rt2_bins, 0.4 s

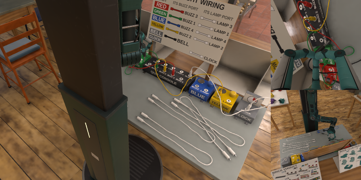R 374 119 154, 51 -20 -83, -46 75 -47, 0, tips 0 -10 137, 5 3 134, -8 5 138. Base. Camera -417 -411 781, 57 43 -70, 60 -80 1

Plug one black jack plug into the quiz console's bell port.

0 155 122 143 147 101 97 255 128 128 128 128 128 128 128 128 128 128 128 128
